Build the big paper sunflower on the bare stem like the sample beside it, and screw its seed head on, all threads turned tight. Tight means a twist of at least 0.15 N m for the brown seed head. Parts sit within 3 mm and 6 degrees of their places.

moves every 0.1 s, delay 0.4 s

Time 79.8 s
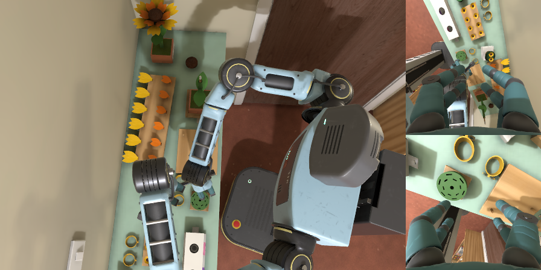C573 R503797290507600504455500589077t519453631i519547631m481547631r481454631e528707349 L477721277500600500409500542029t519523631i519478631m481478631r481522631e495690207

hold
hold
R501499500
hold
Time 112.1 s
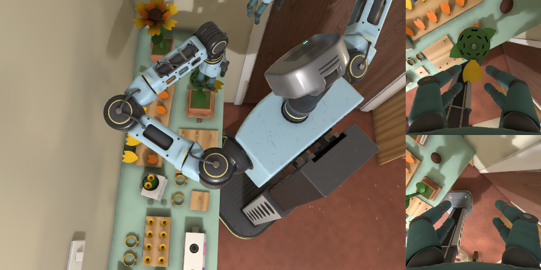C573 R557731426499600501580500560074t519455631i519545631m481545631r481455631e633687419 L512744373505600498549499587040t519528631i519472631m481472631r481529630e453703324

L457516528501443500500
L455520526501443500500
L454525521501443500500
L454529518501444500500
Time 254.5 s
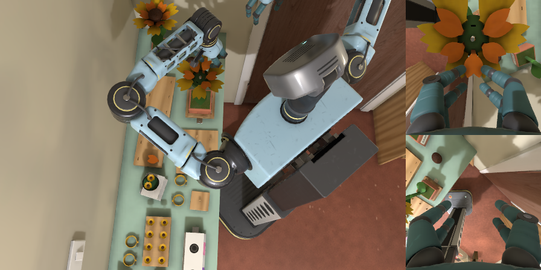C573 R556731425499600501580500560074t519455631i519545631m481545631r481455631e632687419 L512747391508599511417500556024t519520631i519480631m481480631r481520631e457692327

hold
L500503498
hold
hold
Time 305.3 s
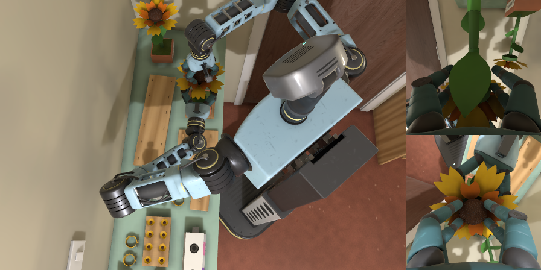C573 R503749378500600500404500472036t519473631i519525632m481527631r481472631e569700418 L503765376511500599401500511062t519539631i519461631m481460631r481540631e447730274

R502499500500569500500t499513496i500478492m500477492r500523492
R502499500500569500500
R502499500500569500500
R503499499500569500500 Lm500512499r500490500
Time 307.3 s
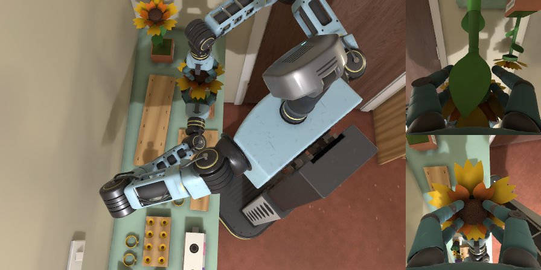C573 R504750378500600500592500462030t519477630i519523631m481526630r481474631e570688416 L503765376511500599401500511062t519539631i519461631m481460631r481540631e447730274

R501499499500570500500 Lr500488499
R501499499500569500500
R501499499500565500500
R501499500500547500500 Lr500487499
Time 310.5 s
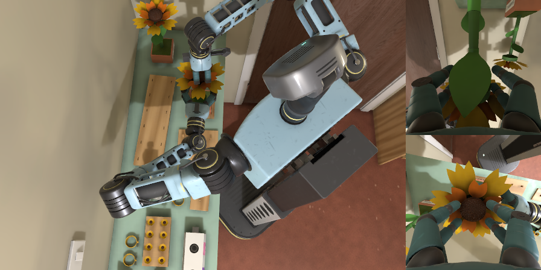C573 R503748378501600500532500405044t518470630i519530631m481530630r481470631e570686415 L503765376511500599401500511062t519539631i519461631m481460631r481540631e447730274

R501499500500425500500 Lm500515499
R501499500500425500500
R501500500500426500500
R502500500500426500500 Lm500515498r500485498
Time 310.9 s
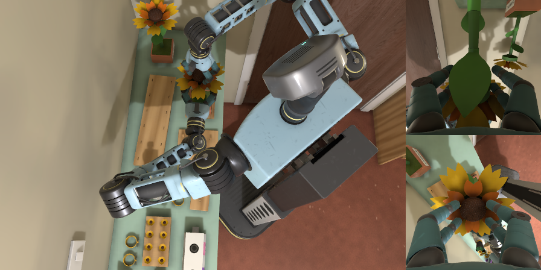C573 R503748378501600500592499462044t518469631i519530631m481530631r481470631e570689416 L503765376511500599401500511062t519539631i519461631m481460631r481540631e447730274

R502500500499425500500
R502499500499425500500
R502499500500425500500
R501500499500425501500
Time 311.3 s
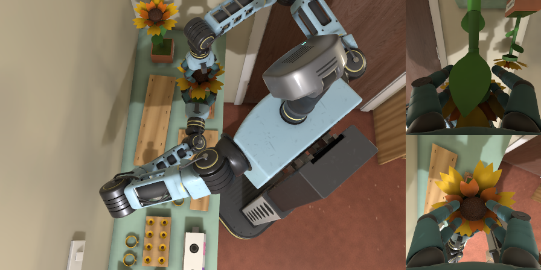C573 R503748378501600500589499545044t518469631i519530631m481530631r481470631e569692416 L503765376511500599401500511062t519539631i519461631m481460631r481540631e447730274

R501500499500425501500e500505501 Lr500484498
R501500500500426500500
R502499500500426500500
R502499500500425500500
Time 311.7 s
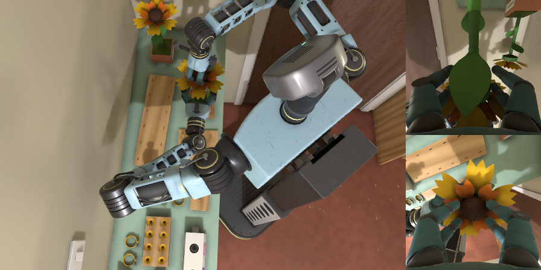C573 R504747378501600500525500597044t518469631i519530631m481530631r481470631e569695417 L503765376511500599401500511062t519539631i519461631m481460631r481540631e447730274

R502499500500425500500
R501500500500425500500
R501501500500425499500
R501502499500426499500 Lm500516499
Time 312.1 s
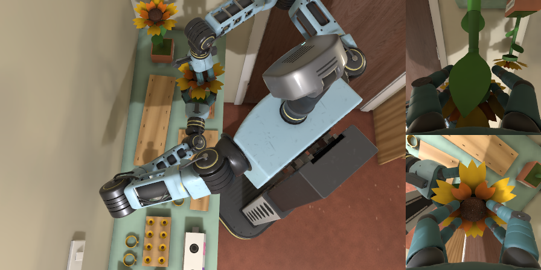C573 R503748378500600500443500583044t518469631i519530631m481530631r481470631e569697417 L503765376511500599401500511062t519539631i519461631m481460631r481539631e447730275

R502503499500440500500
R502505500500463500500
R502504500
hold
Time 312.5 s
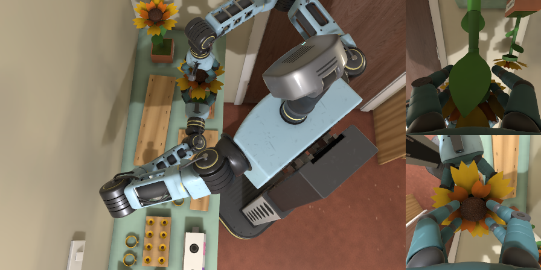C573 R503748378500600500401500511044t518469631i519530631m481530631r481470631e568699417 L503765376511500599401500511062t519539631i519461631m481460631r481539631e447730274

Lm500516498
hold
hold
R501501500t500505500i500495500m500494500r500506500
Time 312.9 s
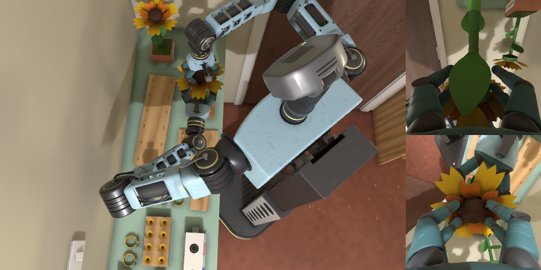C573 R503749378500600500405500469044t518469631i519530631m481530631r481470631e568701418 L503765376511500599401500511062t519539631i519461631m481460631r481539631e447730274

R501501500500504500500
R501501500500522500500t500505500m500494500r500506500
R502500499500544500500t500506499i500499500m500499499r500501499
R502500499500561501500t500504499i500495499m500493498r500506498
R502500499500568501500t500509497i500486496m500484495r500516495e500493499
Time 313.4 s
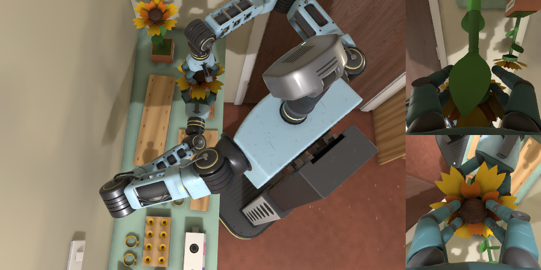C573 R503750378500600500405500469038t518473631i519527631m481527632r481472632e568701418 L503765376511500599401500511062t519539631i519461631m481460631r481539631e447730274

R501500500500570501500t500513496i500477493m500475492r500524493
R501500500500571500500t500514496i500476492m500474491r500524492
R501500500500571500500t500513496
R502500499500571500500
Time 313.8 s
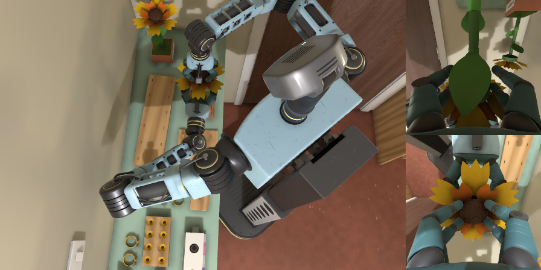C573 R503750378500600500403500526034t518475631i519526631m481526631r481474631e568700418 L503765376511500599401500511062t519539631i519461631m481460631r481539631e447730274

R502500499500571501500 Lm500517498
R502500499500571500500m500476491
R502500499500571500500 L501499499
R502500499500569500500
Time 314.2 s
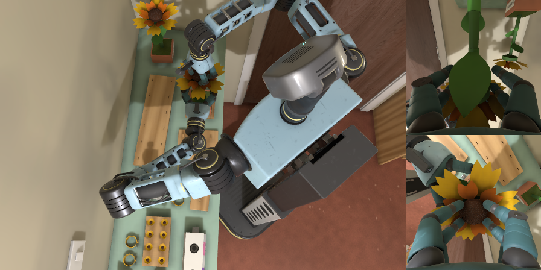C573 R503750378501600500452500588032t519476630i519524631m481525631r481475631e569698417 L503765376511500599401500511062t519539631i519461631m481460631r481539631e447730274

R502499499501562500500
R502499499501553500500 Lr500484498
R502500499500547500500
R502500499500544500500e501492499
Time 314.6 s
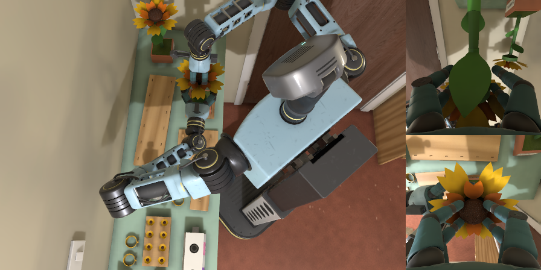C573 R503750378501600500530500595032t519476630i519525631m481525631r481475631e569697417 L503765376511500599401500511062t519539631i519461631m481460631r481539631e447730274

R502500499500543500500
R502499499500542500500
R502500499500542500500
R502500499500543500500 Lm500517497
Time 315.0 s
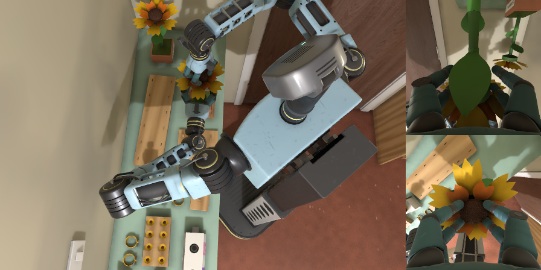C573 R503750378501600500578500563032t519476630i519524631m481525631r481475631e569695417 L503765376511500599401500511062t519539631i519461631m481460631r481539631e447730274

R502500500501543500500
R502500499501543500500 Lm500518497
R502500499500543500500 Lm500518498r500483498
R502500499500543500500t499508498i501485495m501483495r501516495
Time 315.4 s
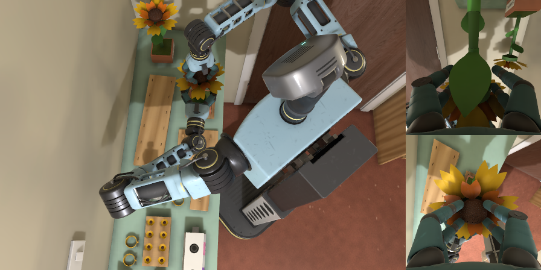C573 R503750378501600500598500519032t519476630i519524631m481525631r481475631e569693417 L503765376511500599401500511062t519539631i519461631m481460631r481540631e447730274

R502500499500543500500t499510497i501482494m501481494r501518494
R502500500500542500500t499512497i501480493m501478493r501521493
R502500499500542500500t500514496i501478492m501476491r501523492
R501500499500543500500i501478492r501523492 Lm500519498
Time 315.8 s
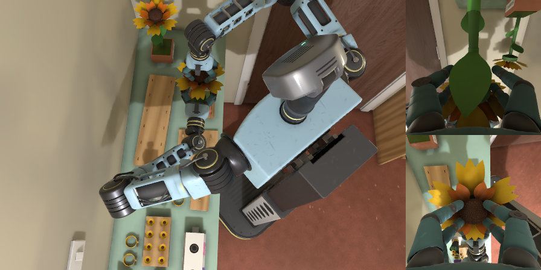C573 R503750378500600500594500465032t519476630i519524631m481525631r481475631e569691416 L503765376511500599401500511062t519539631i519461631m481460631r481540631e447730274

R502499500500500500500i501479493r501523492
Rt499512496i501481493m501474491r501524492
R501500500i501481493m501476491r501523492
Ri501481493m501477492r501524492 Lr500482498
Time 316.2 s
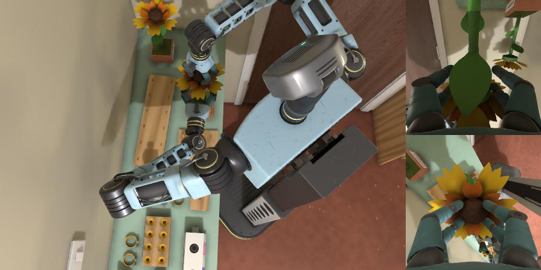C573 R504750378500600500572500430029t519477630i519522630m481525631r481474631e570690416 L503765376511500599401500511062t519539631i519461631m481460631r481540631e447730274

hold
Lm500519499
R502501499500503501500
R502501499500509501500
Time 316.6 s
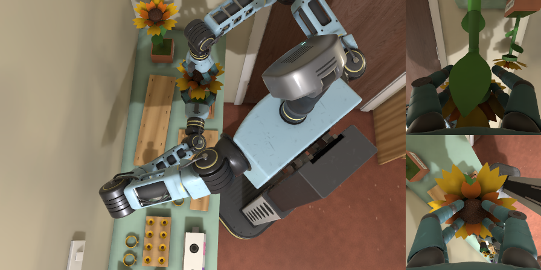C573 R503750378501600500579499439029t519477630i519522630m481524631r481474631e569690416 L503765376511500599401500511062t519539631i519461631m481460631r481540631e447730274

R502501500500511501500i501482494m501477492r501524492 Lm500519498
Lr500481498
hold
R501500500500501500500
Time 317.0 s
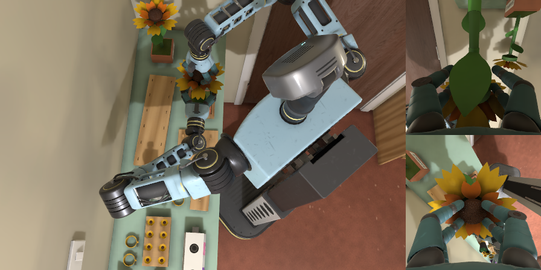C573 R503750378501600500577500436029t519477630i519522630m481524631r481474631e570690416 L503765376511500599401500511062t519539631i519461631m481460631r481540631e447730274

Ri501482494m501478492r501524492
Ri501482494m501477492r501524492
Ri501482494m501477492r501524492 Lm500519497
Rt499512497i501482494m501477492r501524492
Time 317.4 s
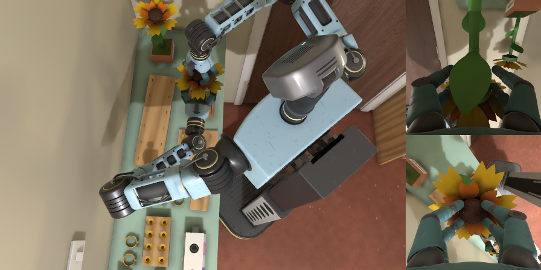C573 R503750378500600500573500431029t519477630i519522630m481524631r481474631e570690416 L503765376511500599401500511062t519539631i519461631m481460631r481540631e447730274

Rt499507499i501488497m501483495r501519494 Lr500480497
Rt500506499m500488496r500513496
R502503500500501500500t500507498i500489496m500486495r500514495
R502504500500504500500t500508498i500488496m500485495r500516495
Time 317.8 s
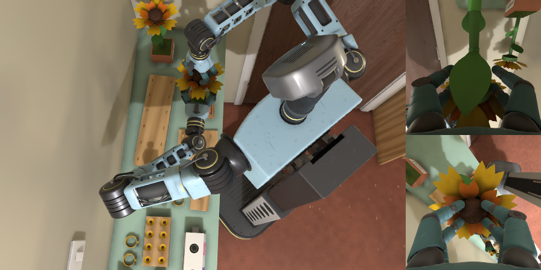C573 R503749378500600500572500431023t519479629i519519629m481520630r481479630e569690416 L503765376511500599401500511062t519539631i519461631m481461631r481540631e447730274

R502503500500506500500t500508497i500486495m500484494r500517494 Lr500479497
Rt500509497i500485495m500482494r500518494
R502503500500503500500t499510497i500484494m500481493r500519493
hold
hold
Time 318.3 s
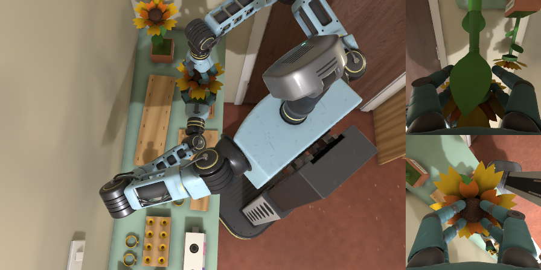C573 R503749378500600500571500429023t519480630i519519629m481520630r481479630e570689416 L503765376511500599401500511062t519539631i519461631m481461631r481540631e447730274

Lr500478497
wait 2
R502500500500500500500
Lm500518497
Lr500477497
hold
R502499500 Lr500477496
Lm500519497
hold
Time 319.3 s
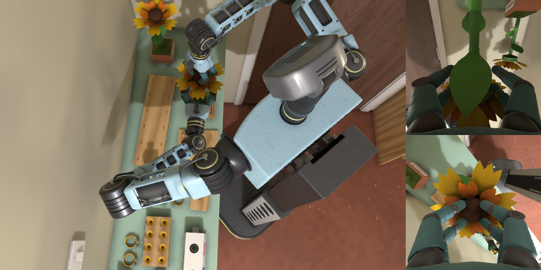C573 R503749378500600500569500428023t519480629i519519629m481520630r481479630e570689416 L503765376511500599401500511062t519539631i519461631m481460631r481540631e447730274

hold
Lt500502500i500497500m500517497r500480497
Rt499507498i500488496m500485495r500515495 Lt500510500i500490500m500509500r500488500
Rt499498500i500499499m500497499r500504499 Li500490500m500507500r500490500
Rt499491501i500509501m500508501r500493501 Lm500506501r500492500
Rt500489501i500512501m500511501r500490501 Lm500504501r500493500
Rt500490501i500513502m500513501r500488501 Lm500503501r500495501
Rt500496501i500507501m500507501 Lm500501500r500496500
Rr500497500 Lm500499500r500498500
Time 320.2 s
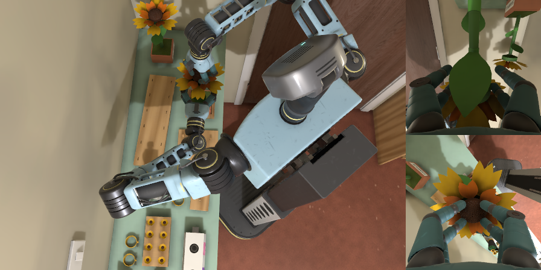C573 R503749378500600500569500428024t519479630i519519629m481520630r481479630e570689416 L503765376511500599401500511079t519548631i519453631m481459631r481540631e447730274

Rm500499500 Lm500498500r500499500
Rm500499500r500501500 Lm500497500r500501500
L502500500m500495500r500502500
Lm500494499r500503500
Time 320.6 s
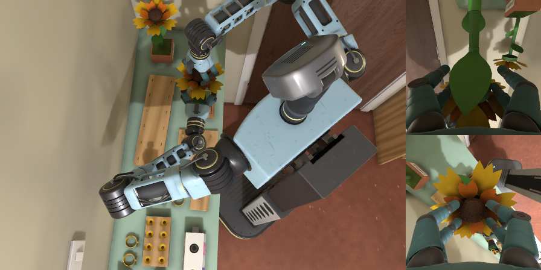C573 R503749378500600500569500427046t518469631i519531631m481532631r481468631e570689416 L503765376511500599401501511082t519549631i519451631m481458632r481541632e447730274

Lr500503500
L501500499r500505500
R502500500500501500500 Lr500505499
R502494499 L501500496m500499500
R502485499 L501499494
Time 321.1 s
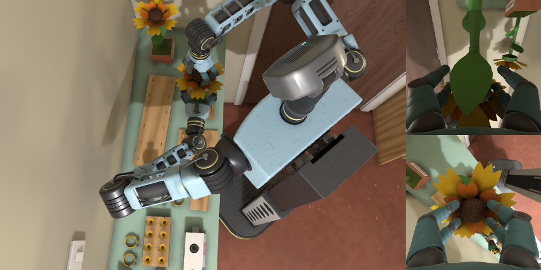C573 R503749378500600500569500427046t518469631i519531631m481531631r481469631e570689416 L503765376511500599401500511082t519549631i519451631m481453631r481544632e447730274

R502473499 L501499488r500501500
R502463500 L500499482
R502456500 L500500473500499500500
R501452500 L500499466500498500500
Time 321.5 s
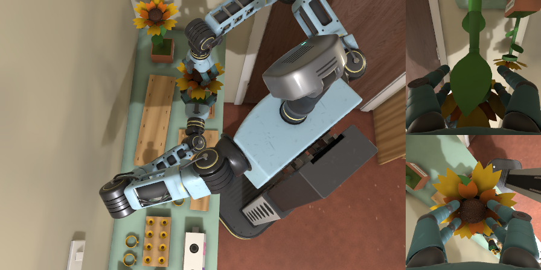C573 R503748378500600500568500427046t518469631i519531631m481531631r481469631e570689416 L503765375511500599401500511082t519549631i519451631m481451631r481548631e447730273

R501455499 L500500460
R501461499 L499499458500498500500
R502472500 L499500461
R502482500 L500499465501498500500
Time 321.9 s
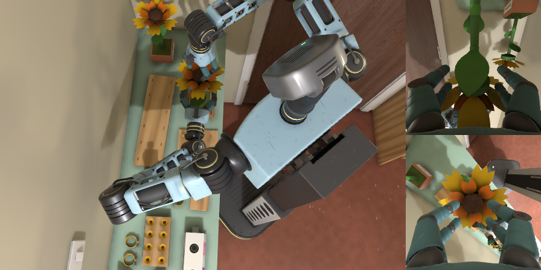C573 R504736378500600500568500427046t518469631i519531631m481531631r481469631e571683414 L502765369511501599401500511082t519549631i519451631m481451631r481549631e448727266

R502491501 L500500474
L501499483
hold
hold
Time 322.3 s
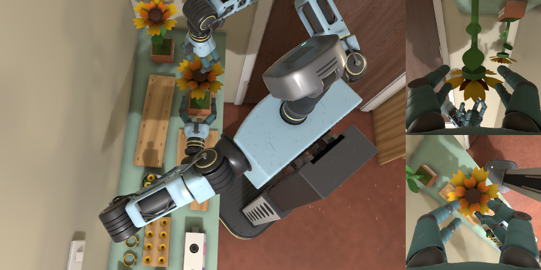C573 R503724378500600500568500427046t518469631i519531631m481531631r481469631e571679413 L501765355508501600400501508082t519549631i519451631m481451631r481549631e452722255

L501500499
hold
hold
hold
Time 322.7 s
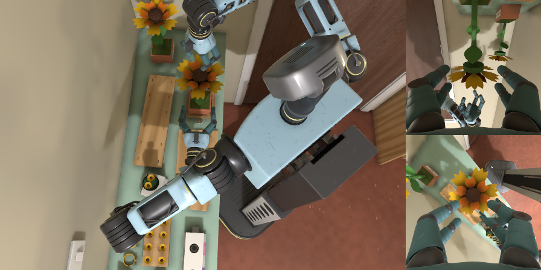C573 R503722378500600500568500427046t518469631i519531631m481531631r481469631e571679412 L501765350507500600400501507082t519549631i519451631m481451631r481549631e453720252

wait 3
R502506499500505500500t500501500i500499500m500499500r500501500 L502499508
R502513499500511500500 L503499517
R502524500500519500500 L503499527
R501531500500525500500 L503500534
R501535500500528500500 L503500538
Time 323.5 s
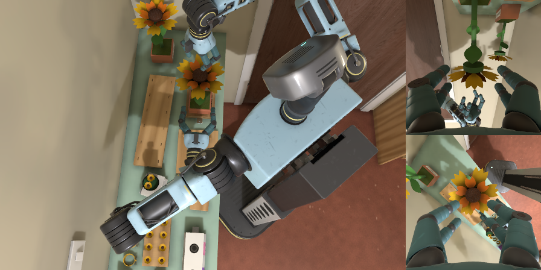C573 R503723378500600500568500426046t518469631i519531631m481531631r481469631e571679412 L501765350507500600400501507082t519549631i519451631m481451631r481549631e453720252

R502537500500529500500 L503499538
R502535500500528500500 L503499534
R502532499500525500500 L504499529
R502525499500519501500 L504500525
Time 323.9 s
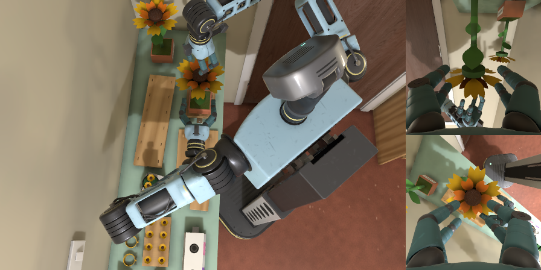C573 R503732378501600500547500412045t518470631i519531631m481530631r481469631e571681413 L502765360508500600400501508082t519549631i519451631m481451631r481549631e450726261

R502520499500513501500 L503499522
R502517500 L502499517
R502515500 L502499511
R502512500
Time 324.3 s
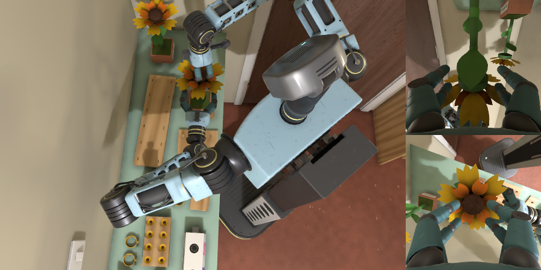C573 R503743378501600500520500402045t518470631i519531631m481530631r481469631e570684414 L502765371508500600400501508082t519549631i519451631m481451631r481549631e448731270

R501508499
hold
hold
R502500500
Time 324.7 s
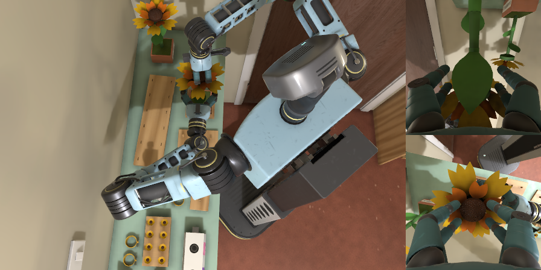C573 R504748378500600500514500401045t518470631i519531631m481530631r481469631e570686415 L503765375508500600400501508082t519549631i519451631m481451631r481549631e448732274

hold
hold
hold
hold
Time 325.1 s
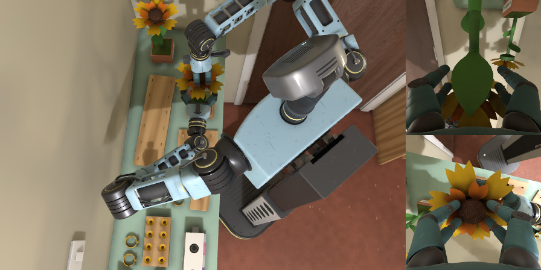C573 R503749378500600500514500401045t518470631i519531631m481530631r481469631e570686415 L503765375507500600400501507082t519549631i519451631m481451631r481549631e448732274

hold
R501500500
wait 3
R501500500t500505500i500495500m500495500r500505500 Lt500495500i500509500m500505500r500495500
R501501500
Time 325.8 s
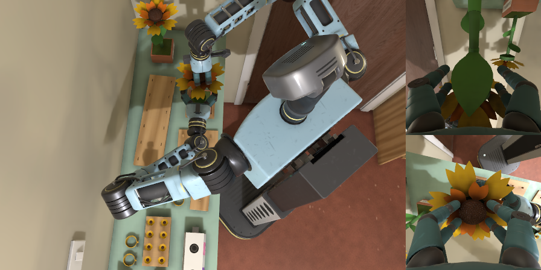C573 R504750378500600500514500401045t518470631i519531631m481530631r481469631e570686415 L503765375507500600400501507082t519549631i519451631m481451631r481549631e448732274

Rt500505500i500495500m500495500r500505500 Lt500495500i500504500m500505500r500495500
R501501500i500495500m500494500r500499500 Lt500495500i500504500m500505500r500495500
Rt500500499i500495500m500499500 Lt500495500m500505500r500495500
Rt500504499i500495499m500494499r500506499 Lt500499500i500501500m500501500r500499500
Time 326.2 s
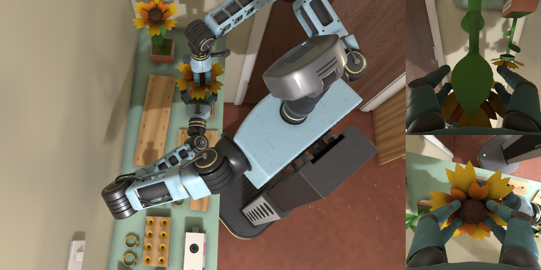C573 R503750378500600500514500401038t518473631i519528631m481528631r481471631e570686415 L503765375507500600400501507073t519546631i519457631m481454631r481546631e448732274

Rt500510497i500488496m500486496r500516496 Lt500496500i500507500m500507500r500493500
R501500500500496500500t500513497i500485495m500483495r500519495 Lt500493500i500512499m500512500r500488500
R501499500500477500500 Lt500491499i500514498m500515499r500485499
R502499500500455500500i500484495m500482494r500517495 Lt500501500i500496500m500501500r500498500
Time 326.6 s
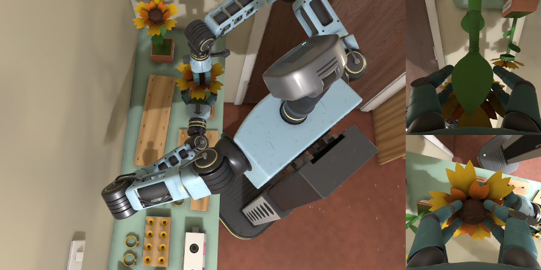C573 R503750378500600500514500401035t518474631i519525631m481526632r481471631e570687415 L503765375507500600400501507065t519541631i519460631m481458631r481542631e448732274

R502499500500438500500t500511497i500483495r500517495 Lm500501500
R502499499500431500500m500481494r500518495
R502499499500429500500t499513496i500481493m500479493r500520494 Lm500503500
R502499499500428500500t499514495i500478492m500477491r500522492 Lt500501500r500497500
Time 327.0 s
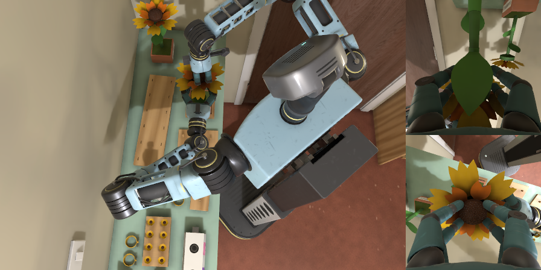C573 R503750378500600500534500406032t519476631i519524631m481525631r481474631e570688415 L503765375507500600400501507048t519534631i519470630m481460631r481541631e448732274

R502499499500427500500m500478492 Lm500504500
R502499499500427500500r500522493 Lr500496500
R502499499499428500500t499514496e501506502 Lm500505500
R502499500499428500500
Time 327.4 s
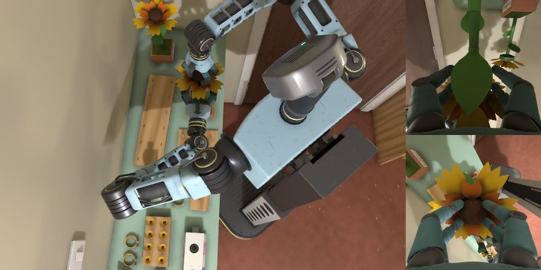C573 R503750378500600500595500468031t519477630i519524631m481524631r481475630e569691416 L503765376507500600400501507062t519539631i519461631m481459631r481541631e448732274

R502499500500428500500 Lr500496500
R502499499500427500500 Lm500506500r500495500
R502499499500428500500
R502499500499428500500 Lm500506499
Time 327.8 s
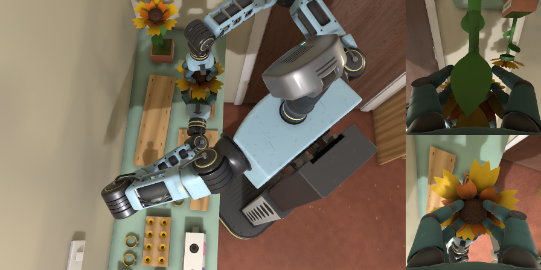C573 R503750378500600500588500548031t519477630i519524631m481524631r481475630e569694417 L503765375507500600400501507062t519539631i519461631m481459631r481541631e448732274

R502499500499428500500 Lm500507499r500495499
R502499499500428500500 Lr500494499
R502499499500427500500
R502499500500427500500 Lm500507500
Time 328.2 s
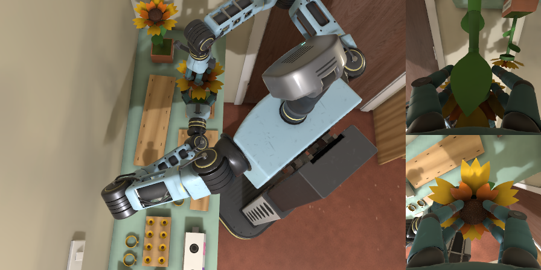C573 R503750378501600500534500594031t519477630i519524631m481524631r481475631e569696417 L503765375507500600400501507062t519539631i519461631m481459631r481541631e448732274

R502499500499428500500 Lm500508500r500494500
R502499500499428500500
R502499500500428500500 Lr500494500
R502499500500432500500 Lm500509500
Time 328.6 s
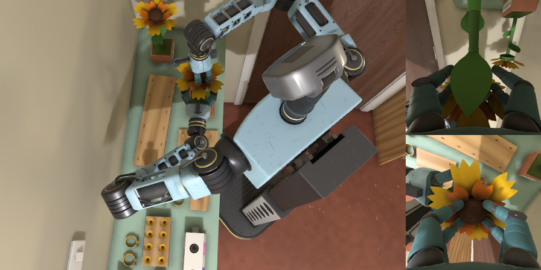C573 R503750378501600500454500589031t519477630i519524631m481524631r481475631e568699417 L503765376507500600400501507062t519539631i519461631m481459631r481540631e448732274

R502499500500451500500
R502499500500473500500 Lr500493500
Lm500509500
L501500500
